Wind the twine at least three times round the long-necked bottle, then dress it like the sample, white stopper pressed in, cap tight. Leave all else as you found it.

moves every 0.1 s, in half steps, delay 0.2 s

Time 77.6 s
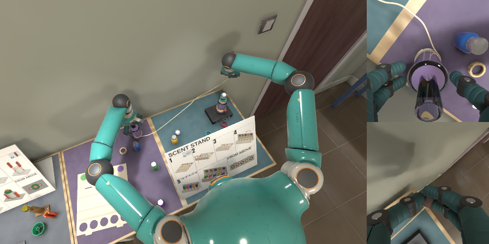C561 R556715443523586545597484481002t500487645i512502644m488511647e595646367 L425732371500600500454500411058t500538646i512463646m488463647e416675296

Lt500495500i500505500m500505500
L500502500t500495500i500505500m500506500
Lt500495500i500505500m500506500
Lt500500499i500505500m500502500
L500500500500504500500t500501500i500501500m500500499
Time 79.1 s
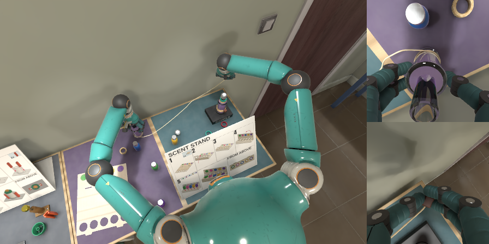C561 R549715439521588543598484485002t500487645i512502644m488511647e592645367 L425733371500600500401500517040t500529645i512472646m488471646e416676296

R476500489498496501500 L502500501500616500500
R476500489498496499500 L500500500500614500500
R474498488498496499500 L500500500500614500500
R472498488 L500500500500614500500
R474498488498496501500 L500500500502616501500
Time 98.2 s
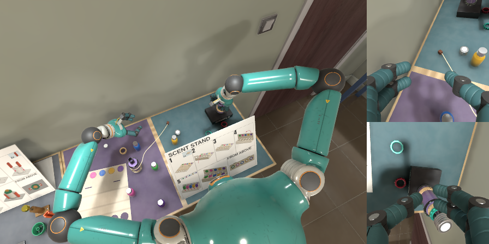C561 R535706387487596524438473574013t500484645i512515646m488515646e611634358 L432708364548565560565520427046t500532645i512469647m488469646e399671255

R572464503496444484500
R556472502498456487500
R537482503498470491500
R518492503499486496500
R506498502499496498500
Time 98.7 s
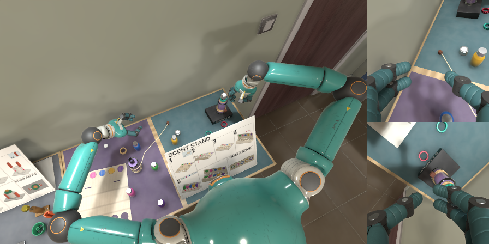C561 R554697387490598516407485534013t500484645i512515646m488515646e628637351 L432708364548564560565520427046t500532645i512469647m488469646e399671254

hold
R498500499500500500500
hold
hold
B500502504
B499509514
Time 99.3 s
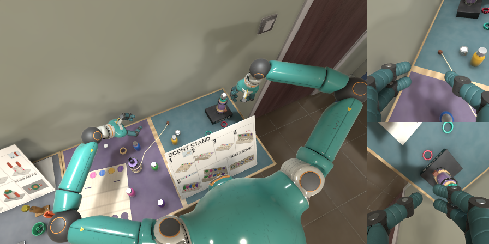C561 R556696388491598515406487531013t500484645i512515646m488515646e630637350 L432708364548564560565520427046t500532645i512469647m488469646e399671254

B498517527
B497524538
B497527543
B497526541
B498521534
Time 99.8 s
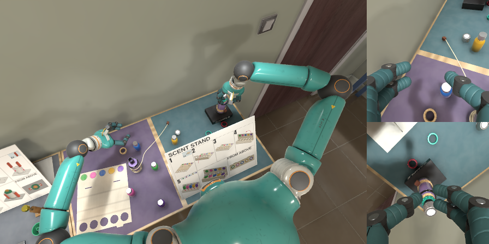C561 R536696384489598514403487522013t500484645i512515646m488515646e617637353 L416708350542565564572520433046t500532645i512469647m488469646e394671241

B498513522
hold
hold
hold
hold
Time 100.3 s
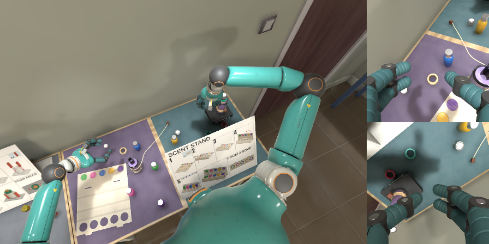C561 R517696379489598513402487513014t500484645i512515646m488515646e597637356 L400708334536564567577520440046t500532645i512469647m488469646e388671220

hold
hold
hold
L501514502
L501532504
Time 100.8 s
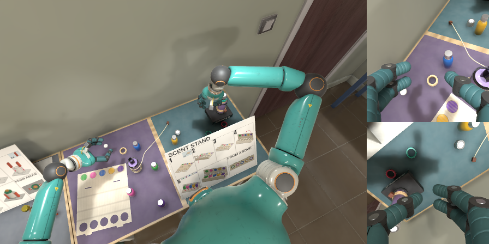C561 R518696380488598513402487513014t500484645i512515646m488515646e598637356 L401708335537564567577520439046t500532645i512469647m488469646e388671221

L502552507500502500500
L503568511502504501500
L504582514500506500500
L502590513500506500500
L502586513500504500500
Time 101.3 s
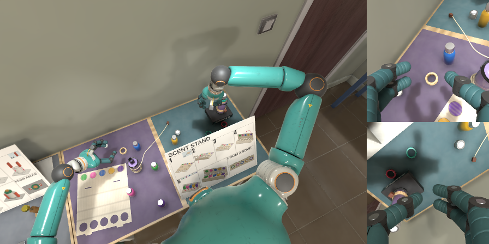C561 R518696380488598513402487513014t500484645i512515646m488515646e598637356 L402721337538564567576520438046t500532645i512469647m488469646e388677223

L503574511500504500500
L502554509500504500500
L500538506500504500500e502516513
L501520502
hold
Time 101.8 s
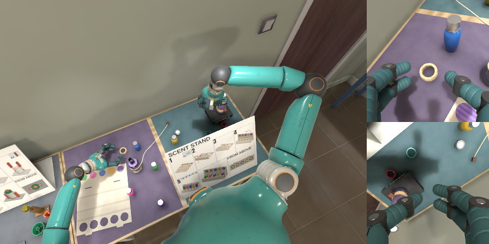C561 R518696380488598513402487513014t500484645i512515646m488515646e598637356 L403740340541564565573520434046t500532645i512469647m488469646e388689228

hold
hold
L503504505
L505510510
L510518515
L511522518
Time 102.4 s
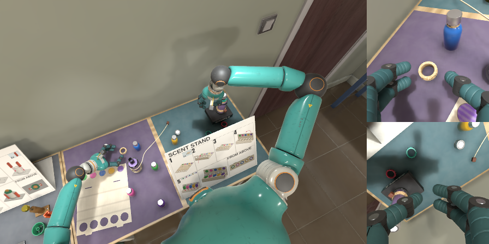C561 R518696380488598513402487513014t500484645i512515646m488515646e598637356 L403742340541564565572520434046t500532645i512469647m488469646e389690230

L511526518
L509524517
L509522513
L506518508
L503514505
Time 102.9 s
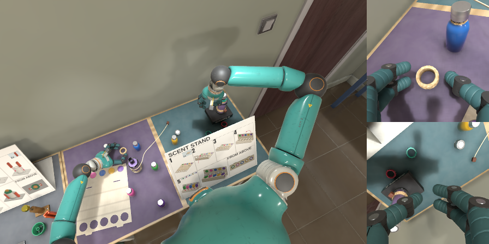C561 R518696380488598513402487513014t500484645i512515646m488515646e598637356 L406748345542564564572520434046t500532645i512469647m488469646e390694234

L501508502
hold
Lt500500501
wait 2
Lt500495500i500506499m500505500
Li500506500
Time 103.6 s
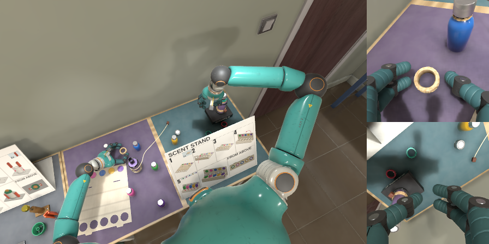C561 R518696379488598513402487513014t500484645i512515646m488515646e598637356 L407750346542564564572519434045t500532645i512469647m488469646e390696236

Lt500495500m500505500
Lt500495500i500505500m500505500
Lt500498500i500501500m500501500
Lt500496499i500503499m500502499
Lt500493498i500506498m500505499
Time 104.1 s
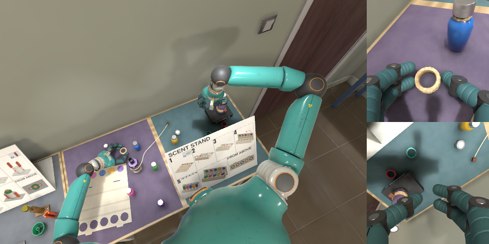C561 R518696380488598513402487513014t500484645i512515646m488515646e598637356 L407751346542564564572519434034t500527645i512476647m488476646e390696236

Lt500490497i500508498m500507498
hold
Li500504499m500508498
L498498499t500496499i500500501m500506499
L498494499t500499500i500497501m500504499
L499484502
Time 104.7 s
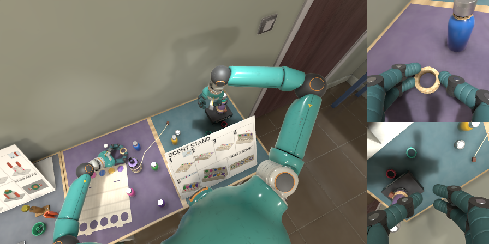C561 R518696380488598513402487513014t500484645i512515646m488515646e598637356 L407751346542564564572520434026t500523644i512483645m488476646e390696236

L502476501t500500501m500504499
L500472500t500499500
L500474500
L500478500m500503500
L500482500
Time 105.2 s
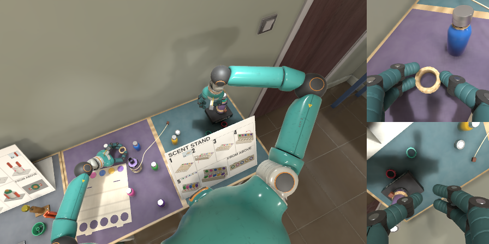C561 R518696380488598513402487513014t500484645i512515646m488515646e598637356 L407746346541564565572520434029t500525645i512481646m488477646e390694235

L500488500
L500494500
hold
hold
hold
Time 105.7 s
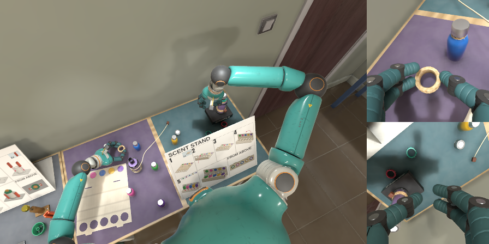C561 R518696380488598513402487513014t500484645i512515646m488515646e598637356 L407742346541564564572520434029t500524645i512481646m488477647e389692235

L498488493
L499472483500502500500
L498452470
L500438458500504500500
L505430447500506500500
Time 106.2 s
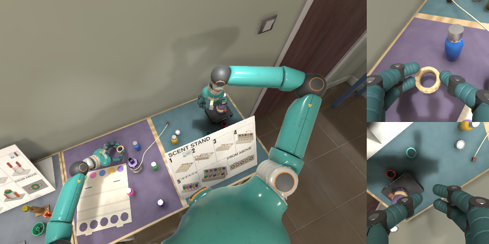C561 R518696380488598513402487513014t500484645i512515646m488515646e598637356 L406738344542564564572520433029t500524645i512481646m488477647e389690233

L513428441498506499500e498444445
L521432435498506499500
L528436435500506500500
L530448436500506500500
L530456442
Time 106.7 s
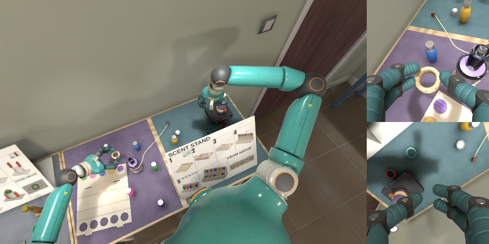C561 R518696380488598513402487513014t500484645i512515646m488515646e598637356 L410719328544565562569520430029t500524645i512481646m488477647e388676219

L526468455501504498500
L519476470
L508488486
hold
hold
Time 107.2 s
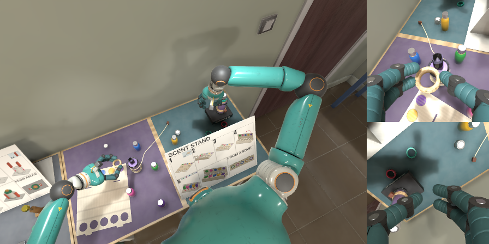C561 R518696380488598513402487513014t500484645i512515646m488515646e598638356 L416709315546564561567520428029t500524645i512481646m488477647e391665205

hold
L505502504
L514502508
L523504515
L528506519
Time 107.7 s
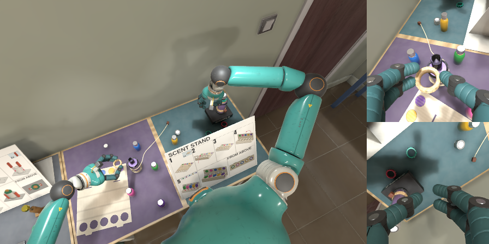C561 R518696380488598513402487513014t500484645i512515646m488515646e598637356 L417709316547564561567520428029t500524645i512481646m488477647e391665205

L532508520
L534508520
L528508517
L521510513
L512510508
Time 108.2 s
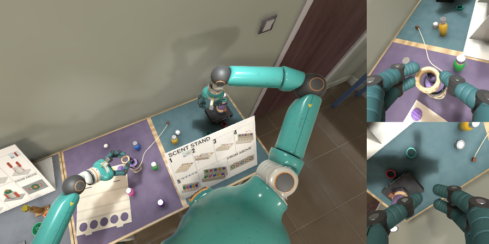C561 R518696380488598513402487513014t500484645i512515646m488515646e598637356 L425711321547564561567520428029t500524645i512481646m488477647e390668210

L507512504
L501514502e499498502
L500516500
L500518500
L500524500
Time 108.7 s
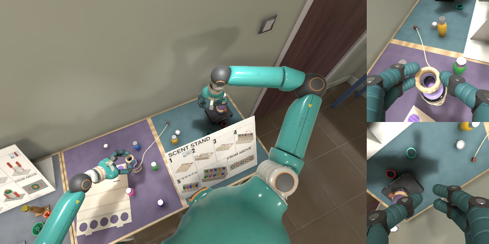C561 R518696380488598513402487513014t500484645i512515646m488515646e598637356 L428714323547564561567520428029t500524645i512481646m488477647e389670213

L498528499
L500530500
L500528500
L500526500
L500520500
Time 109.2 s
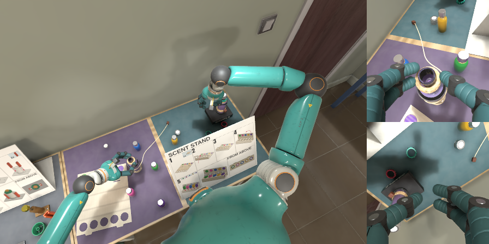C561 R518696380488598513402487513014t500484645i512515646m488515646e598637356 L428721323547564561567520428029t500524645i512481646m488477647e389673214

L500514500
hold
hold
hold
Lt500499500m500502499
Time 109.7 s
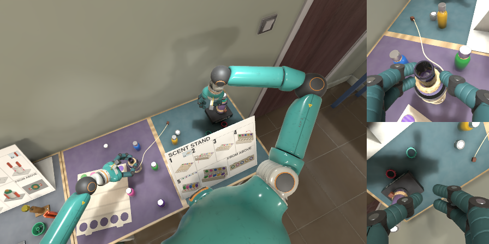C561 R518696380488598513402487513014t500484645i512515646m488515646e598637356 L428725323547564561567520428029t500524645i512481646m488477647e389675214

Lt500501500m500501500
Lt500502500i500498500m500498500
Lt500503500i500497500m500497500
Lt500504500i500495500m500495500
Lt500505500i500492500m500494500
Li500492501
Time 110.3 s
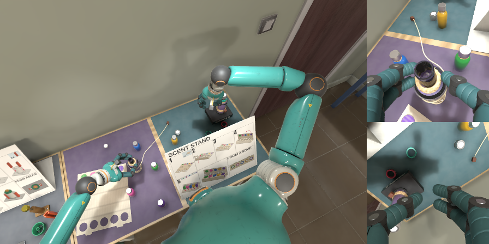C561 R518696380488598513402487513014t500484645i512515646m488515646e598637356 L428725323547564561567520428033t500527645i512479646m488475647e389675214

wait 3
Li500499500
hold
hold
R500514500498500499500 L494494492t500495500i500505500m500505500
R502532499 L488484484
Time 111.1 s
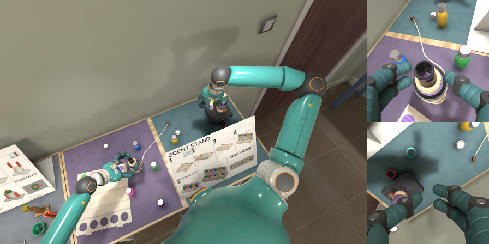C561 R518696380488598513402487513014t500484645i512515646m488515646e598637356 L428725323547564561567520428045t500531645i512470647m488469647e389675214

R503554497497500497500 L479474479t500495500i500505500m500505500
R503570497495500494500 L471470479499498502500
R503586497493500494500 L455480491499492502500t500494499i500505499m500505499
R503596497491500495500e482524518 L440492511499488502500t500499500i500501500m500501500
R503600497491500495500e478524518 L432510532499482504500t500501500
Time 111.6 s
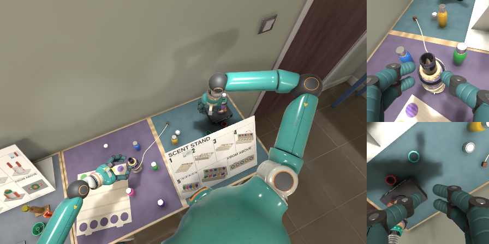C561 R519709379491599510401490514014t500484645i512515646m488515646e597640358 L422720318545565561568520429034t500526645i512475647m488475647e390671209

R505596497493500494500e478524518 L430526546499476504500
R505588497493500494500 L432540553501472504500i500499500
R503576497493502496500 L434546553503470505500
R502558499 L433550555503470505500
R502540499498500499500 L431552557503470505500e496524549
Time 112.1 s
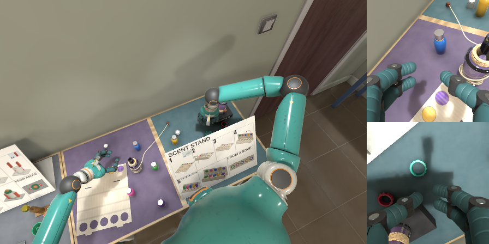C561 R520735378497600502401497515014t500484645i512515646m488515646e590647363 L403726329530566569580522444033t500526645i512476646m488476647e389674214

R500520500 L436552554503472505500e498522549
R500506500 L442546549503474505500e500526544
L454536536503480505500
L468522524503486503500
L484510512
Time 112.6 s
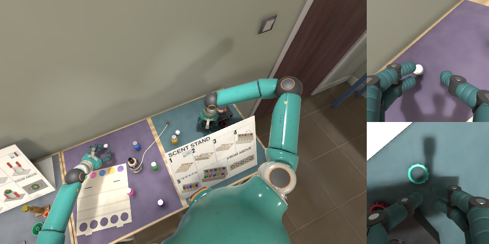C561 R521743377498600500401498515014t500484645i512515646m488515646e588652365 L387738343511565575590526465033t500526645i512476646m488476647e388682226

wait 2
L500500500
hold
R499504496
R499508489
R499514483
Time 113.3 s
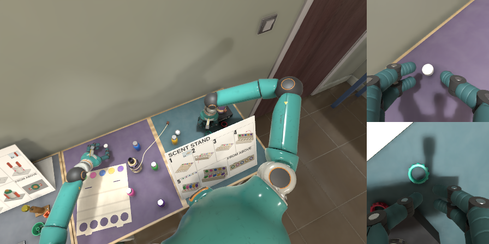C561 R521743377498600501401497515014t500484645i512515646m488515646e588652365 L383741346505564577592527471033t500526645i512476646m488476647e388684229

R497518480
R497520482
R498520485
R499520489
R500518494
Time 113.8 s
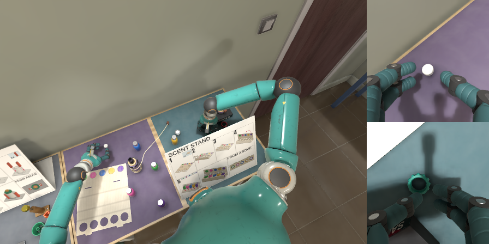C561 R520747373498600501401498515014t500484645i512515646m488515646e587653366 L383741346505564577592527471033t500526645i512476646m488476647e388684229

R501514498
R500512500
R500510500
R500506500e494496500
hold
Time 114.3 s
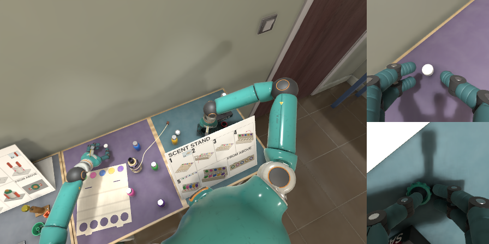C561 R520751372498600501401498515014t500484645i512515646m488515646e586655367 L383741346505564577592527471033t500526645i512476646m488476647e388684229

hold
R500502500
hold
L500500500
hold
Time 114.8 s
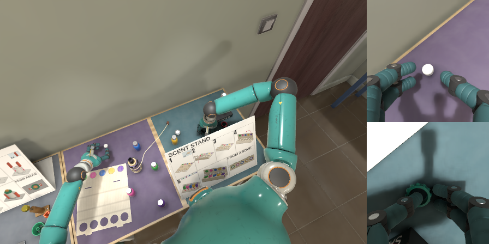C561 R520752372498600501401497515014t500484645i512515646m488515646e585654367 L383741346505564577592527471033t500526645i512476646m488476647e388684229

R500502500
hold
R500502500
R500502500
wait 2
Rt500504500i500496500m500496500
hold
R500502500m500495500
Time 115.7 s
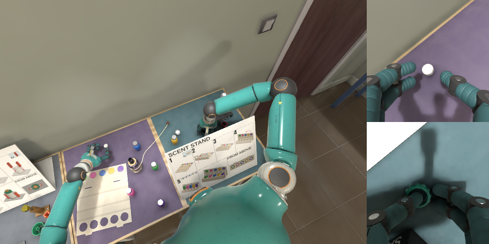C561 R520752372498600501401498515013t500484645i512515646m488515646e585655367 L383741346505564577592527471033t500526645i512476646m488476647e388684229

Rt500504500i500496500m500495500
Rt500504500i500496500m500495500
Rt500504500i500496500m500495500
Rt500505500i500496500m500495500
R498502499500500500500t500505500i500496500m500495500
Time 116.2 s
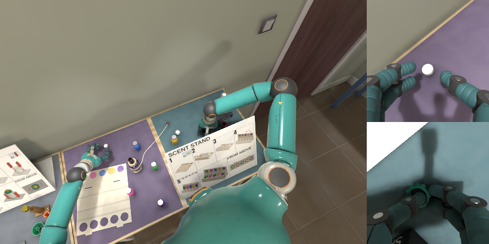C561 R520752372498600501401498515002t500489645i512509646m488508647e585655367 L383741346505564577592527471033t500526645i512476646m488476647e388684229

Rt500505500i500496500m500495500
Rt500506499i500495500m500494499
Rt500507499i500494500
Rt500505498i500497499m500496498
Rt500507497i500495497m500494497
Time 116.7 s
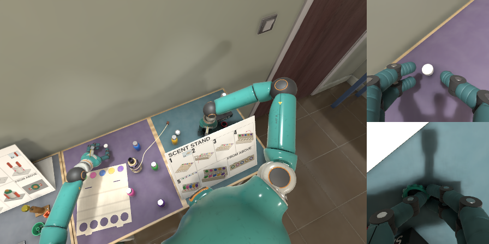C561 R520752371498600501401498515000t500490647i512506648m488505648e585655367 L383741346505564577592527471033t500526645i512476646m488476647e388684229

Rt500508497m500493497
R498502501
R499496502
R500486500
R500474500
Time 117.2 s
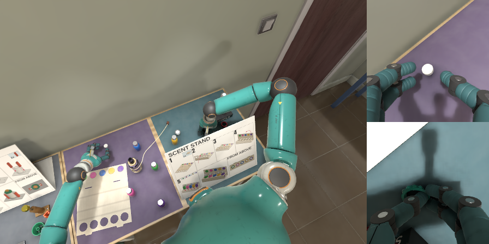C561 R520752372498600500401498515000t500492647i512505647m488504648e585655367 L383741346505564577592527471033t500526645i512476646m488476647e388684229

R500468500
R500468500
R500474500
R500480500
R500488500
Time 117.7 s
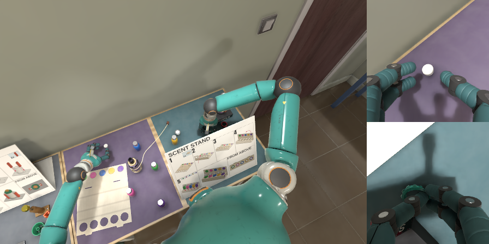C561 R520745372498600501401498515000t500492647i512505647m488504648e587652366 L383741346505564577592527471033t500526645i512476646m488476647e388684229

hold
R500500500
hold
hold
R486494492500508500500
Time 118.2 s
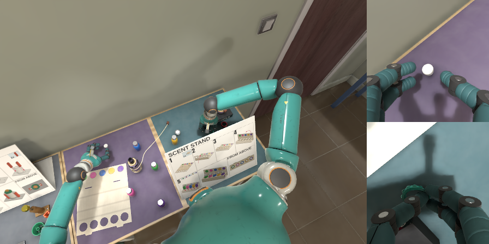C561 R520743372498600501401498515000t500492647i512505647m488504648e588651365 L383741346505564577592527471033t500526645i512476646m488476647e388684229

R470486483500518500500
R450476471500528500500e453482505
R434468462498538499500e436476504
R421462456498546499500e422474502
R414458452500550500500
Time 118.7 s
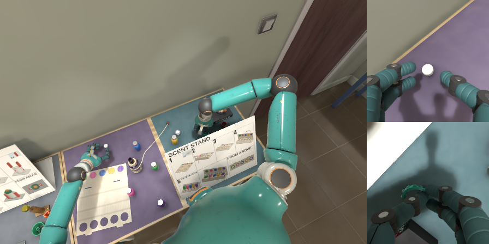C561 R512739367498600501405498531000t500492647i512505647m488504648e582649366 L383741346505564577592527471033t500526645i512476646m488476647e388684229

R411456449500552500500
R411458449500552500500
R410458450500552500500e411472478
R412458451500552500500e413470470
R413458449500552500500e415472464
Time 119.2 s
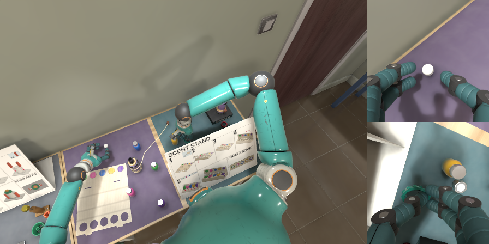C561 R490728355499600501426498568000t500492647i512505647m488504648e559642364 L383741346505564577592527471033t500526645i512476646m488476647e388684229

R415462450500552500500e418478461
R414460452499552502500e419480455
R414462452499552502500
R414468452500552500500
R414470452502550501500
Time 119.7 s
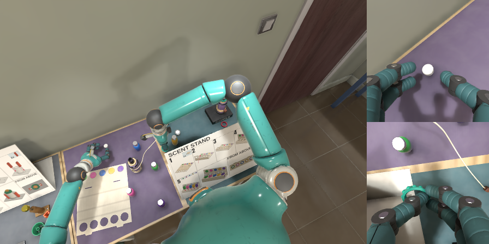C561 R466717341500600501468499595000t500492647i512505647m488504648e536635354 L383741346505564577592527471033t500526645i512476646m488476647e388684229

R416478452502546501500
R422482454500542500500e431506438
R437490465499532502500
R457494477501522502500
R479500487500512500500
